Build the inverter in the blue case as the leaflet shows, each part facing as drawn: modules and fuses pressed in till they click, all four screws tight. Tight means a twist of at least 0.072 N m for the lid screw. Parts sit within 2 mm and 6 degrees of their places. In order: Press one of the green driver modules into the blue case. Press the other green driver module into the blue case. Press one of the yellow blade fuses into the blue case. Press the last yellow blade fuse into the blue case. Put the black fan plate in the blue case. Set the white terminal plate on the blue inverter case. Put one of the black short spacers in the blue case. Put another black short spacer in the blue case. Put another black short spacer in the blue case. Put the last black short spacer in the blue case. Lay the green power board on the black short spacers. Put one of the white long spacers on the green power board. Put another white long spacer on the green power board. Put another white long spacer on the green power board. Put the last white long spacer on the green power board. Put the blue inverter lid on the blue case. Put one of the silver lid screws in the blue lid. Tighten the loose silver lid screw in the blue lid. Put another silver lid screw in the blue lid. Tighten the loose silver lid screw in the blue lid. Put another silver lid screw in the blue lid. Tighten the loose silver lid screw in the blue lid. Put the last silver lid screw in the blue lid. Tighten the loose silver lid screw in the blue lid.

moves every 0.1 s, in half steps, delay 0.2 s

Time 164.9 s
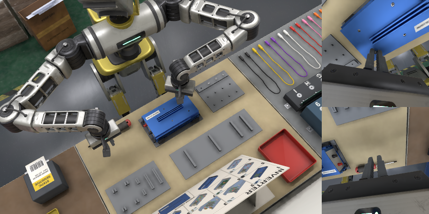C562 R441759346500600500415500447011e369712355 L508772400500600501404500527008e569705437

L503500497499498499506
hold
hold
L500500500500492500500
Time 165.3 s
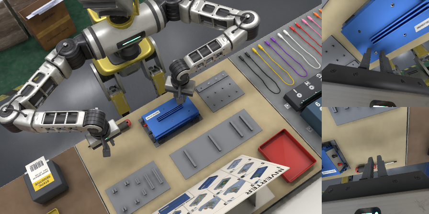C562 R441759346500600500415500447011e369712355 L508772400500600500404500527015e569705437

L499500499500454500500
L499500499500412500500
L500500500500394500500e501496501
L501500501500390500500
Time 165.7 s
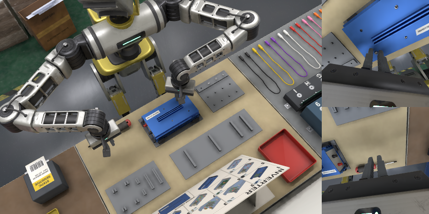C562 R441759346500600500415500447011e369712355 L508772400500600500402500520014e569705437

L500500500500390500500
L500500500500390500500e501498501
L500500500500390500500
L499500501500390500500
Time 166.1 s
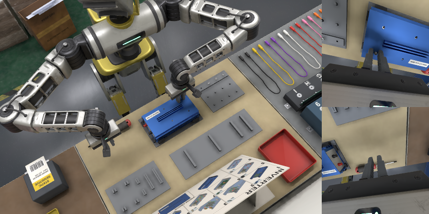C562 R441759346500600500415500447011e369712355 L508772400500600500424500436014e569705437

L499500501500390500500e500494500
L500500500500390500500
L500500500500390500500
L500500500500390500500
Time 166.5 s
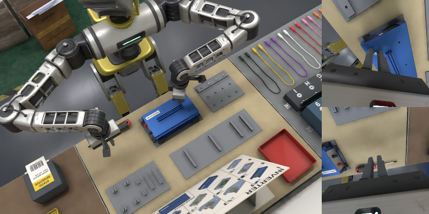C562 R441759346500600500415500447011e369712355 L508772400500600500497500400014e569704437

L500500500500390500500e501494501
L500500500500390500500
L500500500500390500500
L500500500500390500500e501498501
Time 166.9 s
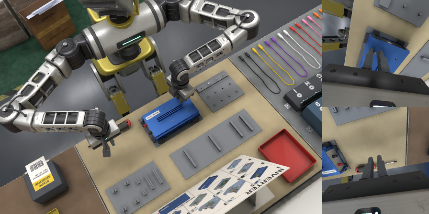C562 R441759346500600500415500447011e369712355 L508772400500600500572500430014e569703437

L500500500500390500500
L500500500500390500500
L500500500500390500500e496490498
L500500500500390500500
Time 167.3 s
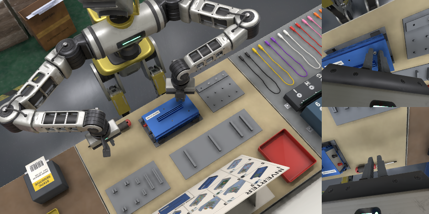C562 R441759346500600500415500447011e369712355 L508772400500600500600500507014e569703437

L500498500500390500500
L500500500501398501500
L500500500501436501500
hold
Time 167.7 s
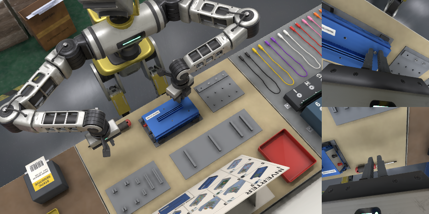C562 R440759346500600500415500447011e369712355 L508772400500600500562500579014e568702437

L500500500500496500500
L500500500500500500486
hold
hold
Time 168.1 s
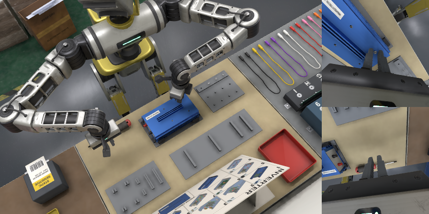C562 R441759346500600500415500447011e369712355 L508772400500600500537500593014e569702437

hold
L500500500500508500500
L500500500500546500500
L500500500500588500500e499498499
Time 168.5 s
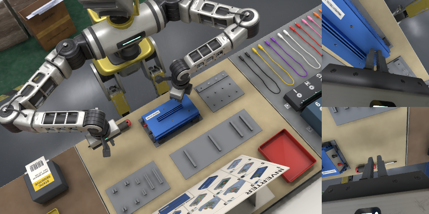C562 R441759346500600500415500447011e369712355 L508772400499600500538500593008e569702437

L501500501499606499500
L501500501499610499500
L501500501500610500500
L501500501500610500500e501500501
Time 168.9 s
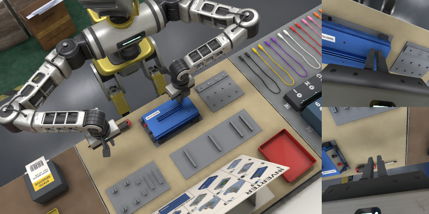C562 R441759346500600500415500447011e369712355 L508772400500600500586500551008e568702437

L501500501500610500500
L503500503500610500500
L503500503499610499500
L504500502499610499500e497498500
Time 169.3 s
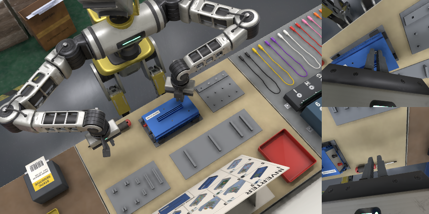C562 R441759346500600500415500447011e369712355 L508772400499600500595501470008e569703437

L504500502500610497500
L504500502500610497500
L504500502500610497500
L506500500499608499500e503500503
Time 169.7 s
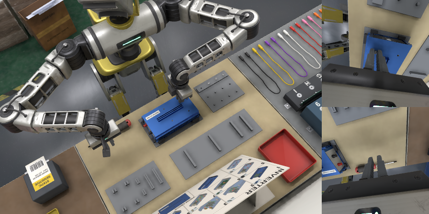C562 R440759346500600500415500447011e369712355 L507772400499600500541500409008e569704437

L506500500500610500500
L506500500499610499500
L504500499499610499500e501498501
L504500499499610499500
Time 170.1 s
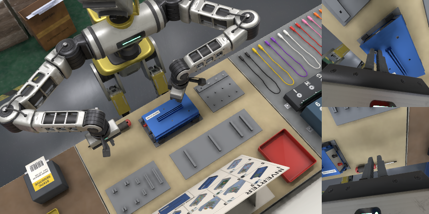C562 R441759346500600500415500447011e369712355 L507772400499600500460500408008e569704437

L504500499499610499500
L504500499499608499500
L503500497499608499500e499496499
L503500497499602499500
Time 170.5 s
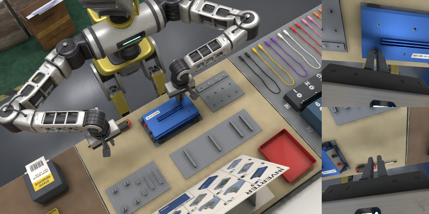C562 R441759346500600500415500447011e369712355 L508772400499600500405499468008e569705437

L503500497499564499500
L503500497499522499500
hold
hold
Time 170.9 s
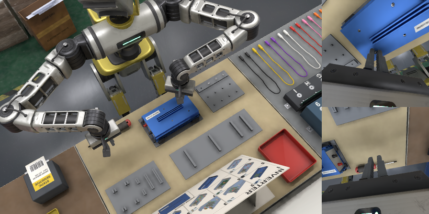C562 R441759346500600500415500447011e369712355 L508772400500600501404500526008e569705437

L503500497499500499515
L503500497500500500506
L501500499500498500500
hold
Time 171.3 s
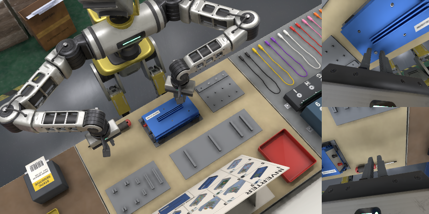C562 R441759346500600500415500447011e369712355 L508772400500600500404500527023e569705437

L499500501500474500500
L500500500500430500500
L500500500500400500500
L500500500500392500500e501496501
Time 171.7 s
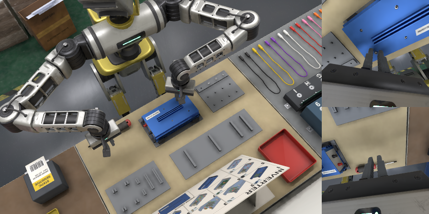C562 R441759346500600500415500447011e369712355 L508772400500600500401500512014e569705437

L500500500500390500500
L500500500500390500500
L500500500500390500500e500496500
L500500500500390500500
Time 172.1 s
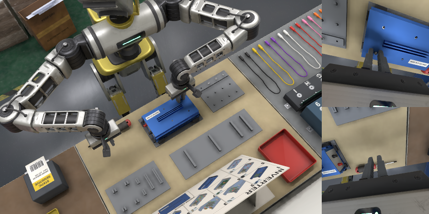C562 R441759346500600500415500447011e369712355 L508772400500600500424500435014e569705437

L499500499500390500500
L500500500500390500500e496494498
L500500500500390500500
L499498501500390500500
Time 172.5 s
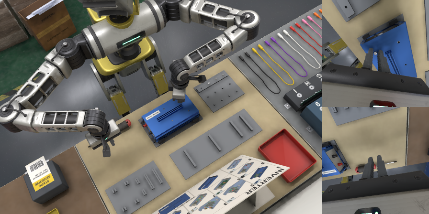C562 R441759346500600500415500447011e369712355 L508772400500600500497500400014e569704437

L500500500501390501500
L500500500501390501500e501498501
L500500500500390500500
L500500500500390500500
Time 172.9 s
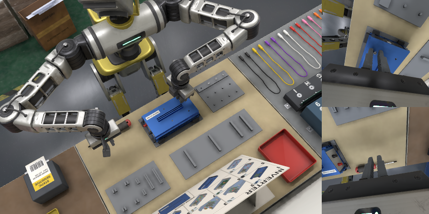C562 R441759346500600500415500447011e369712355 L508772400500600500572500431014e569704437

L500500500500390500500e500496500
L500500500501390499500
L500500500501390499500
L500500500500390500500e497492500
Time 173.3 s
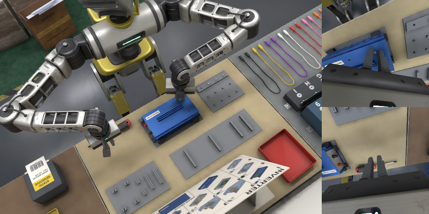C562 R441759346500600500415500447011e369712355 L508771400500600500600500507014e569703437

L500500500500390500500
L500500500500390500500
L500500500500414500500
L500500500500460500500
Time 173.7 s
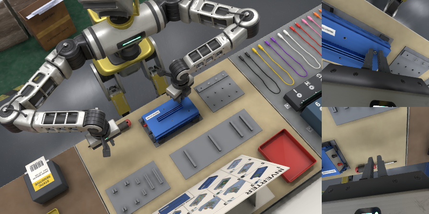C562 R440759346500600500415500447011e369712355 L508772400500600500562500579014e568702437

hold
L500500500500500500500
L500500500500500500486
hold
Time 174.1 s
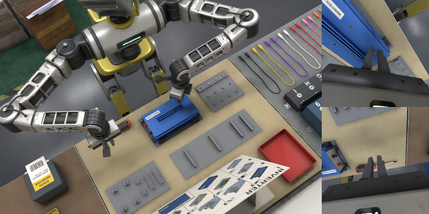C562 R441759346500600500415500447011e369712355 L508772400500600500537500593014e568702437

hold
hold
L500500500500526500500
L500500500500570500500
L501500501500598500500e501500501
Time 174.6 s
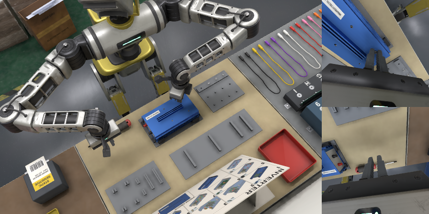C562 R441759346500600500415500447011e369712355 L508772400500600500537500593007e568702437

L501500501500608500500
L501500501500610500500
L501500501500610500500e501502501
L501500501500610500500
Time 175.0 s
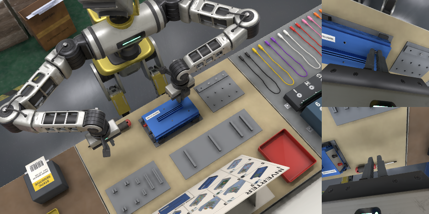C562 R441759346500600500415500447011e369712355 L508772400500600500586500551007e569703437

L503500503500610500500
L503500503499610499500e501500501
L504500502499610499500
L504500502500610497500
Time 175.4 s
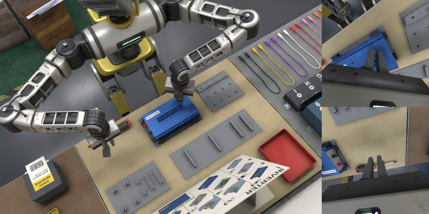C562 R440759346500600500415500447011e369712355 L508772400499600500595501470007e569704437

L504500502500610497500e500498500
L504500502500610497500
L506500500500610497500
L506500500499610499500
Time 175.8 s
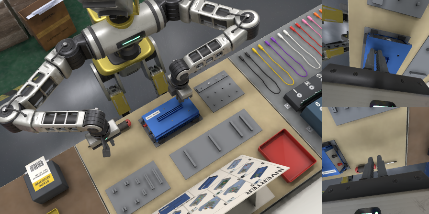C562 R440760346500600500415500447011e369712355 L507772400499600500542500409007e569704437

L506500500499610499500e503500503
L506500500499610499500
L504500499499610499500
L504500499499610499500e496496498
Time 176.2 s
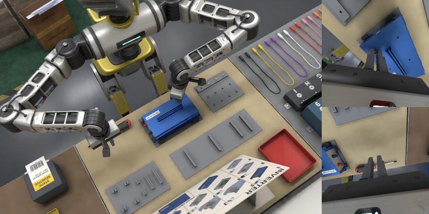C562 R440759346500600500415500447011e369712355 L507772400499600500460500408007e569705437

L504500499499608499500
L504500499499608499500
L503500497499610499500
L503500497499586499500
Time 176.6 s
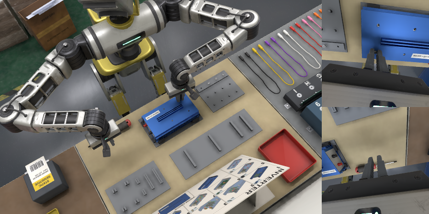C562 R440760346500600500415500447011e369712355 L508772400499600500405499467007e569705437

L503500497499540499500
L503500497499510499500
hold
hold
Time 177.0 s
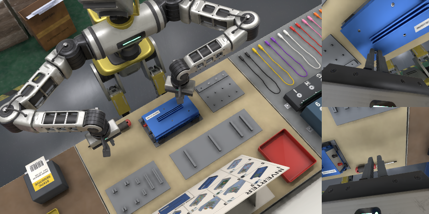C562 R441759346500600500415500447011e369712355 L508772400500600501403500526007e569706437

L503500497500498500514
L503500497500498500506
hold
hold
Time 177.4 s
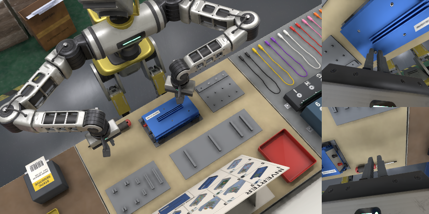C562 R441759346500600500415500447011e369712355 L508772400500600500404500527021e569706437

L500500500499476499500e499492499
L500500500500432500500
L500500500500400500500
L500500500500390500500e500498500
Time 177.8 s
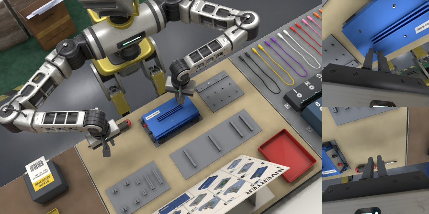C562 R441759346500600500415500447011e369712355 L508772400500600500402500519013e569705437

L499500499500390500500
L499500499500390500500
L500500500500390500500e501496501
L500500500500390500500
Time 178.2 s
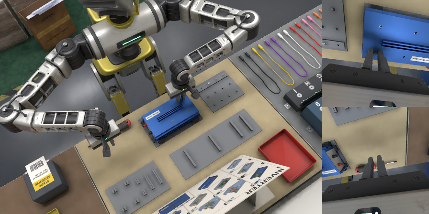C562 R441759346500600500415500447011e369712355 L508772400500600500417500444013e569705437

L500498500500390500500
L500500500500390500500e501496501
L500500500500390500500
L499500501500390500500
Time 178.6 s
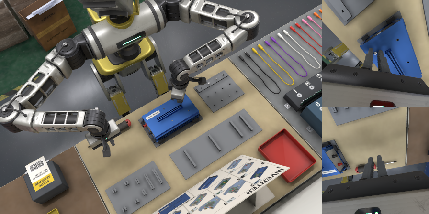C562 R441759346500600500415500447011e369712355 L508772400500600500486500401013e569704437

L499500501501390501500e501498501
L500500500500390500500
L501500499500390500500
L500500500500390500500e497492500
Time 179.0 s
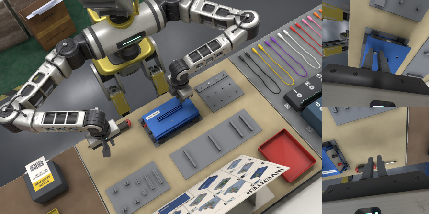C562 R441759346500600500415500447011e369712355 L508772400500600500564500423013e569704437

L500500500500390500500
L499500501500390500500
L500500500500390500500
L500500500501390501500
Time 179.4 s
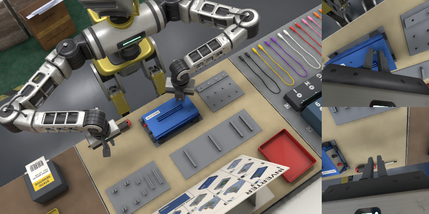C562 R440760346500600500415500447011e369712355 L508772400500600500600500496013e568703437

L500500500501390501500e496492498
L500500500501390499500
L500500500500414500500
L500500500500458500500
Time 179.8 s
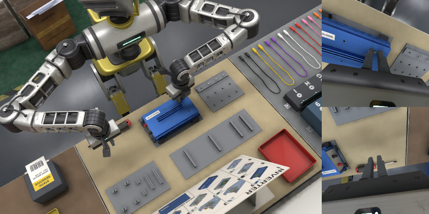C562 R441759346500600500415500447011e369712355 L508772400499600500570500572013e569702437

hold
hold
L500500500500502500486
hold
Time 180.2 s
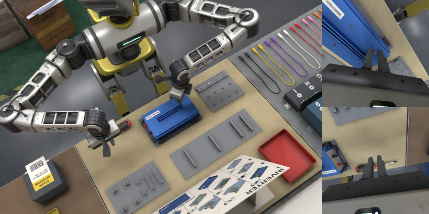C562 R441759346500600500415500447011e369712355 L508772400500600500537500593013e568702437

L500500500500500500500
hold
L501500501500524500500
L501500501500570500500
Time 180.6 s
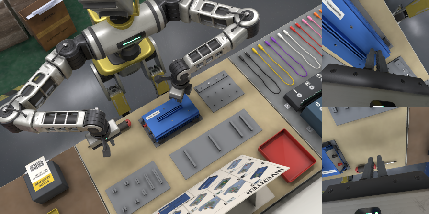C562 R441759346500600500415500447011e369712355 L508772400500600500537500593007e568702437

L501500501500600500500
L501500501500610500500e500500500
L501500501500610500500
L501500501499610499500
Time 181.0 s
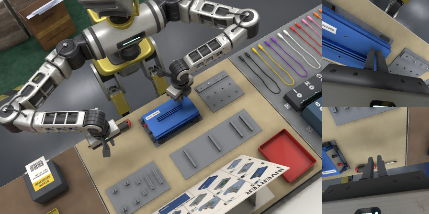C562 R441759346500600500415500447011e369712355 L508772400500600500573500568007e569703437

L501500501499612499500
L501500501500612500500e501500501
L503500500501610499500
L504500502501610499500
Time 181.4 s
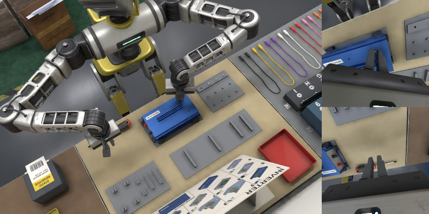C562 R441759346500600500415500447011e369712355 L508772400500600499600500491007e569703437

L504500502500612500500
L504500502499612499500e503500503
L504500502499610499500
L503500500500610497500
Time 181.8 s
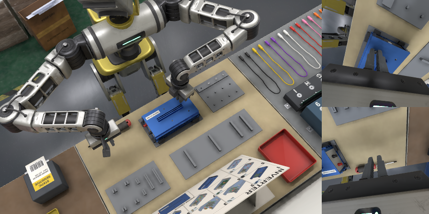C562 R440759346500600500415500447011e369712355 L508772400499600500560501420007e569704437

L503500500499612499500e496498498
L503500500500612500500
L503502500500610500500
L501502501500610500500
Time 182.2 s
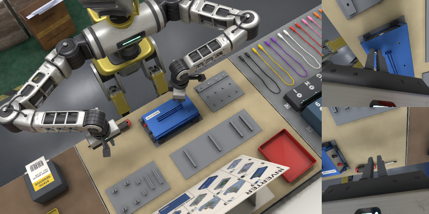C562 R441760346500600500415500447011e369712355 L508772400500600500481500402007e569704437

L500502503500612500500e499498499
L500502503501612499500
L501502501501610499500
L501502501500610500500
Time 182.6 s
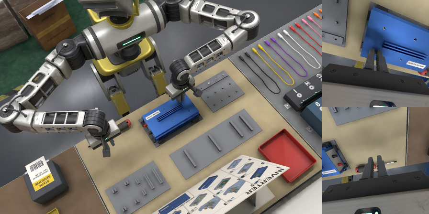C562 R441759346500600500415500447011e369712355 L508772400499600499420499439007e569705437

L501502501500586500500
L503502500499542499500
hold
hold
